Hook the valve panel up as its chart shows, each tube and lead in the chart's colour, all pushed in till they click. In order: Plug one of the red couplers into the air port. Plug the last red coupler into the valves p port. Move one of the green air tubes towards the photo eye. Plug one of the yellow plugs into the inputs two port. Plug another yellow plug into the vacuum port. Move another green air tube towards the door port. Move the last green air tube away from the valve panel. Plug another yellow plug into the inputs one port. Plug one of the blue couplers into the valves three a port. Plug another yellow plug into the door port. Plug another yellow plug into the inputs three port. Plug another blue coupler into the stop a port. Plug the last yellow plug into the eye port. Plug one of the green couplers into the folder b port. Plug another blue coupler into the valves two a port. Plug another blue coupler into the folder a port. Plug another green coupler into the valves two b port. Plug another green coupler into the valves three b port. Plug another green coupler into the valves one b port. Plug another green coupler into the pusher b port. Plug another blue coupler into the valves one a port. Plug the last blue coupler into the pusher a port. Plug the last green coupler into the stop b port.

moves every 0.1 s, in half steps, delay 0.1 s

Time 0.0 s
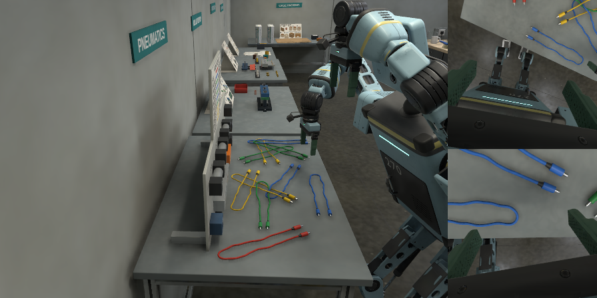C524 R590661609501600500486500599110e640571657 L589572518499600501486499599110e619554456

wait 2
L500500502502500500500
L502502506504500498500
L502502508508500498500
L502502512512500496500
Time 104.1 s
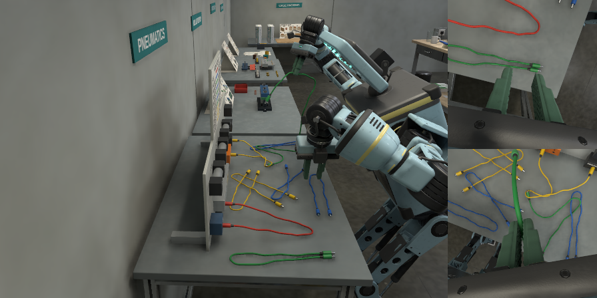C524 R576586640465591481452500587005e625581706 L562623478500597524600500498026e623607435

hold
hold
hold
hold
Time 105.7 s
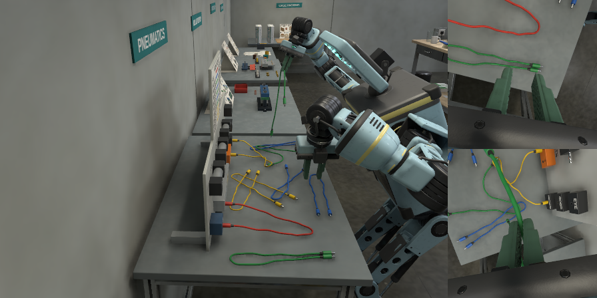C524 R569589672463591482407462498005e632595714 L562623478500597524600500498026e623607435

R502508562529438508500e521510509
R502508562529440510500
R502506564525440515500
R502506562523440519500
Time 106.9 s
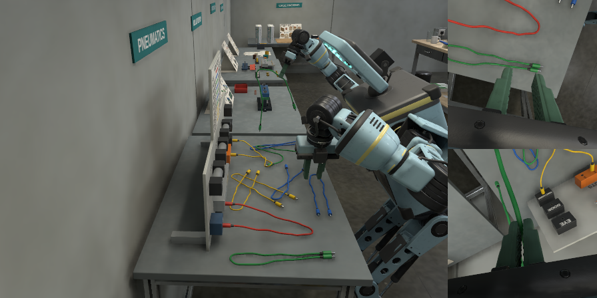C524 R572606707458590491479480404005e651610721 L562623478500597524600500498026e623607435

R481584511515500489500
R471582512517500487500
R463580514517500485500
R459578514517500485500
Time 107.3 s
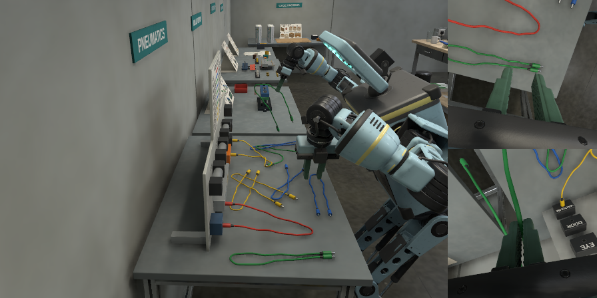C524 R568625710465593501481494402005e653613722 L562623478500597524600500498026e623607435

R459576512517500485500
R461578512515500485500e462500496
R461578512509500487500e464502496
R459578514503502490500e464504494
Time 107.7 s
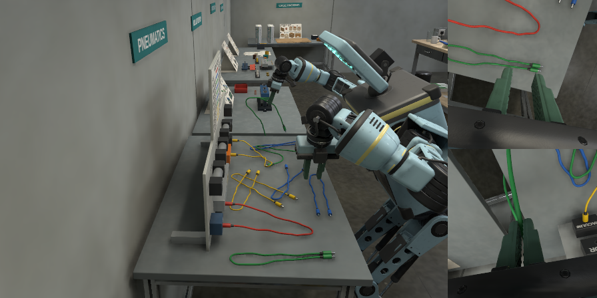C524 R559642713476596513481508402005e644614721 L562623478500597524600500498026e623607435

R461580512499502490500
R461576512498500492500
R463580510498500492500
R465582510496502492500
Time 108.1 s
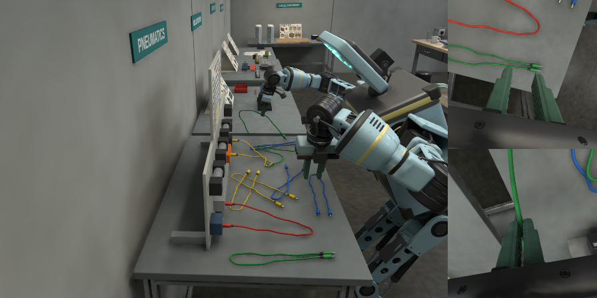C524 R551660716484598513481510402005e636615719 L562623478500597524600500498026e623607435

R470582506496502494500
R476582503496500496500
R480580503498500496500e471516488
R482572503498500498500
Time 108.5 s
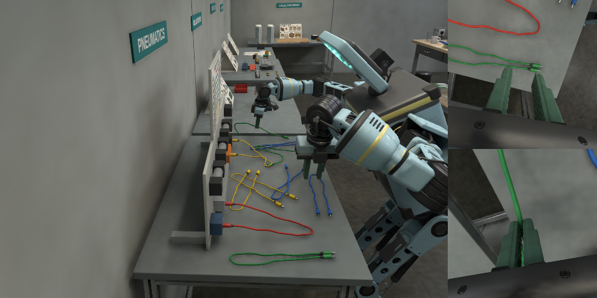C524 R544678717489599510481508402005e627620716 L562623478500597524600500498026e623607435

R486550501498500498500
R494530500498500498515
R496512500
hold
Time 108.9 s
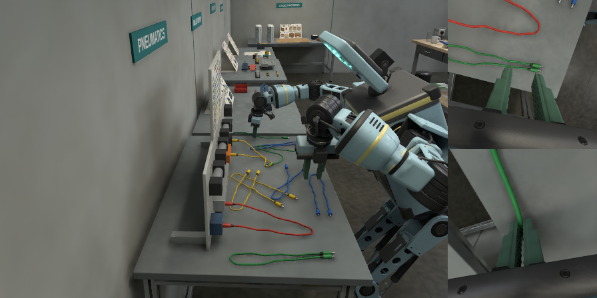C524 R541690718492599509481507402011e622623714 L562623478500597524600500498026e623607435

hold
hold
R502492500
R502478500
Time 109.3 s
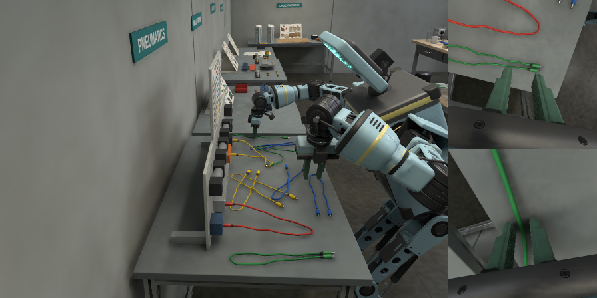C524 R541690718491599509481507402020e622623714 L562623478500597524600500498026e623607435

R500456500
R500444500
R500462500
R500486500
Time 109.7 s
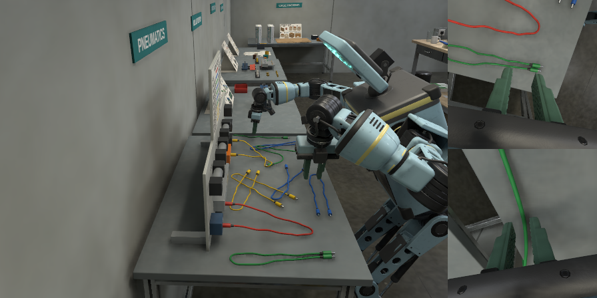C524 R541682718491599509481507402020e623621714 L562623478500597524600500498026e623607435

hold
hold
hold
hold
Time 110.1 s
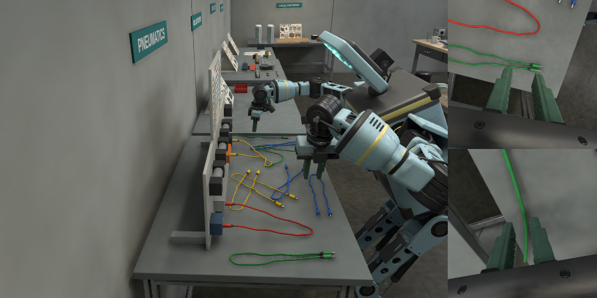C524 R541680718491599509481507402020e623620714 L562623478500597524600500498026e623607435

hold
hold
hold
hold
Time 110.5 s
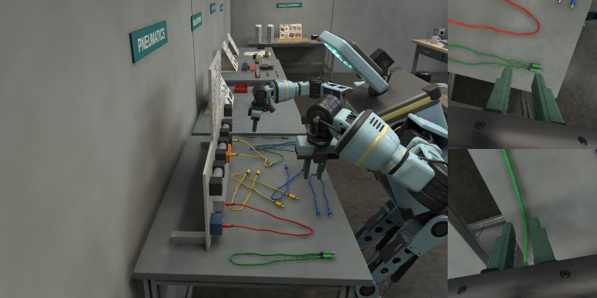C524 R541680718491599509481507402020e623620714 L562623478500597524600500498026e623607435

hold
hold
hold
hold
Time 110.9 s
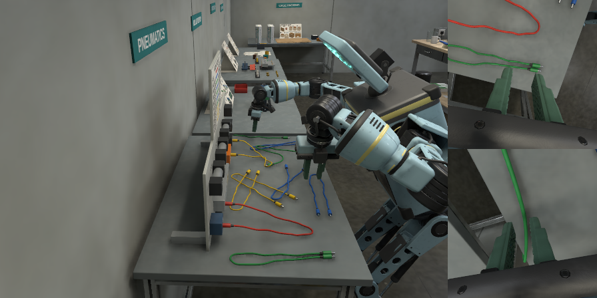C524 R541680718491599509481507402020e623620714 L562623478500597524600500498026e623607435

hold
hold
hold
hold
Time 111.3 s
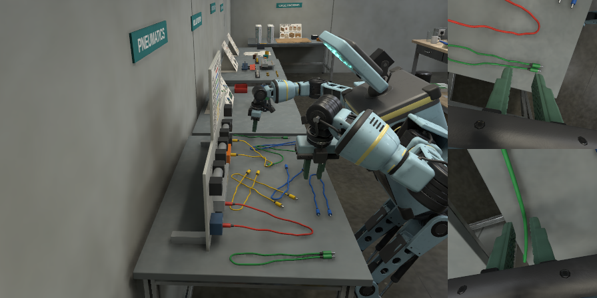C524 R541680718491599509481507402020e623620714 L562623478500597524600500498026e623607435

hold
hold
hold
hold
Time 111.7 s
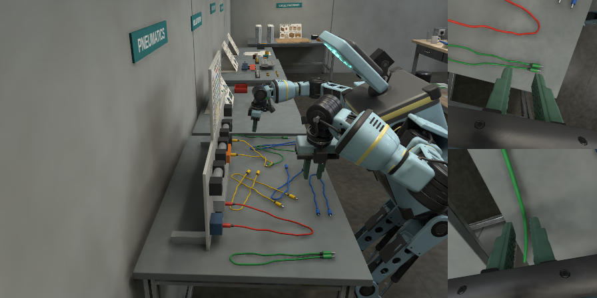C524 R541680718491599509481507402020e623620714 L562623478500597524600500498026e623607435

hold
hold
hold
hold
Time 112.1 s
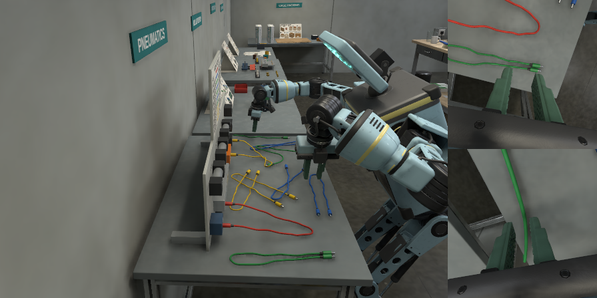C524 R541680718491599509481507402020e623620714 L562623478500597524600500498026e623607435

hold
hold
hold
hold
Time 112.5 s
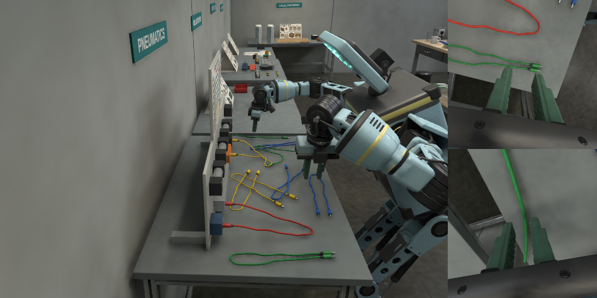C524 R541680718491599509481507402020e623620714 L562623478500597524600500498026e623607435

R494506502494508502500
R488514505490516503500
R488524503490514503500
R492532502494510502500
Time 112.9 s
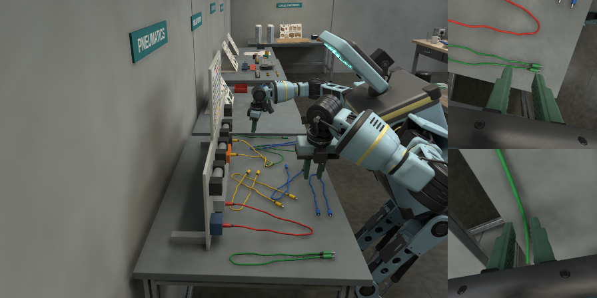C524 R540682718491599505474502403020e622621714 L562623478500597524600500498026e623607435

R496536502
R498534500
R500526500
R500516500
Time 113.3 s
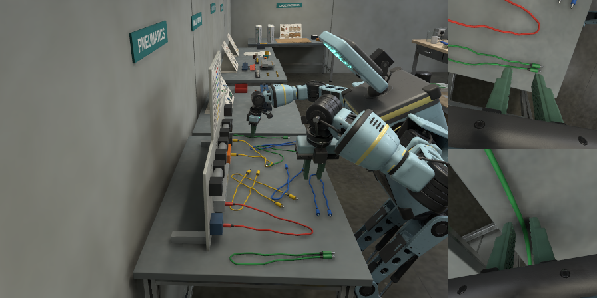C524 R539690719490599503471500404020e621624713 L562623478500597524600500498026e623607435

R500508500
hold
hold
R500500500500500500480
hold
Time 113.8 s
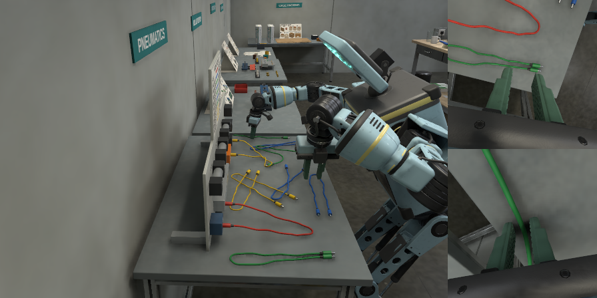C524 R539691719490599503471500404020e621625713 L562623478500597524600500498026e623607435

hold
hold
hold
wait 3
R500490502
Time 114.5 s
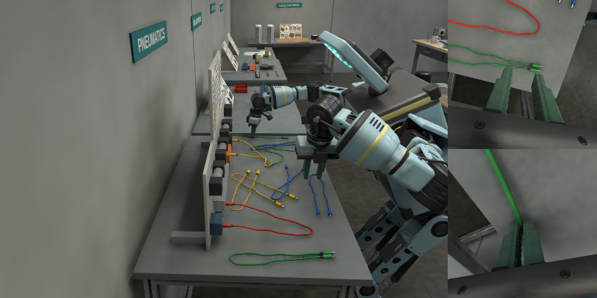C524 R539691719490599503471500404006e621625713 L562623478500597524600500498026e623607435

R500476504500500502500
R502456506502500504500e510478507
R503440510504500506500
R503424512504500508500
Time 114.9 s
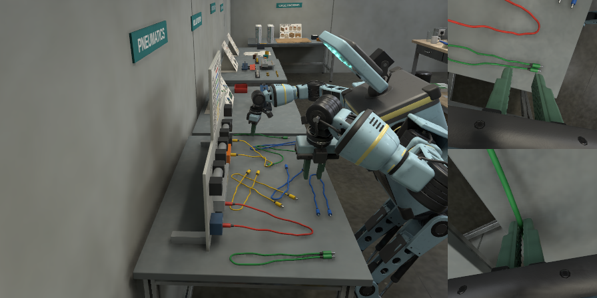C524 R539686719489599504471500404006e622622714 L562623478500597524600500498026e623607435

R503418514504500508500
R505416512504500508500
R505416510502500508500
R504418508501500510500
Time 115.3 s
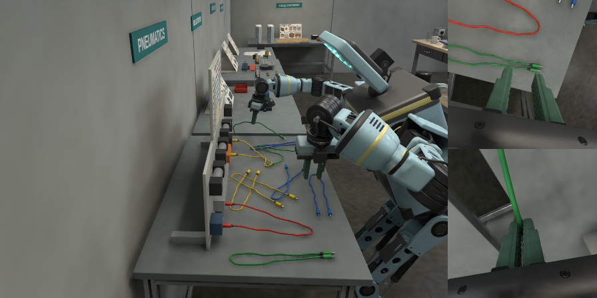C524 R540669722483598507471502404006e627618716 L562623478500597524600500498026e623607435

R504418506499500510500
R504416502499500510500e516476505
R506414500497500510500
R506416502497500510500
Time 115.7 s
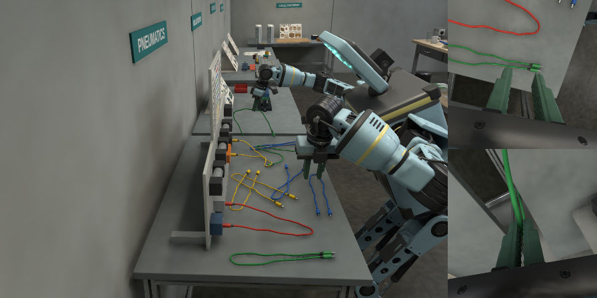C524 R541648723474596507471499404006e631612717 L562623478500597524600500498026e623608435

R504416502497500510500
R504418502497500510500
R506416500497500512500
R508416500497502512500
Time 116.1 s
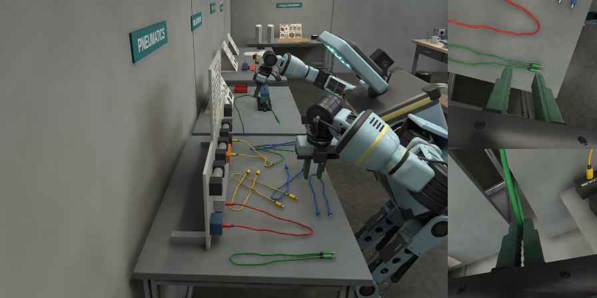C524 R542632724467594504471495404006e631609717 L562623478500597524600500498026e623608435

R508418498497502510500
R512420493494500508500e498472494
R517420489494500506500e500470494
R525422484492500506500e500474496
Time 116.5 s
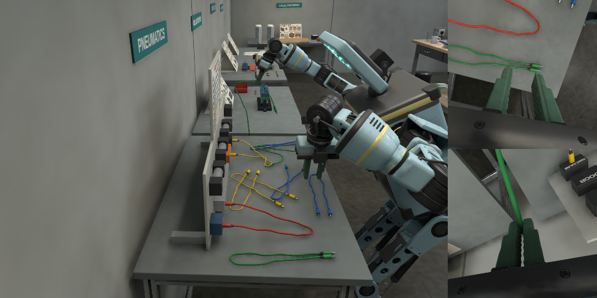C524 R544614723460592502471489405006e631604716 L562623478500597524600500498026e623608435

R529424480490500505500e504476496
R531426480490500505500
R531426478490500505500
R531434474490502503500
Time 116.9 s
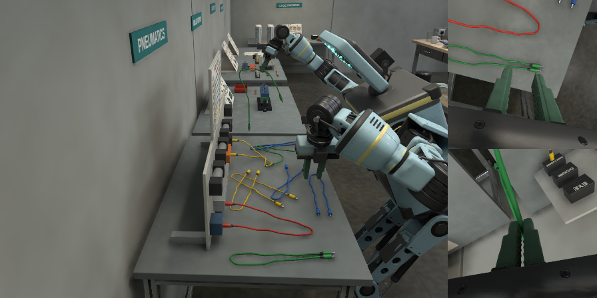C524 R550597719456590496472482406006e631599715 L562623478500597524600500498026e623607435

R532446466490502501500
R533468454490502501500
R537486440490502499500
R538502434490504497500
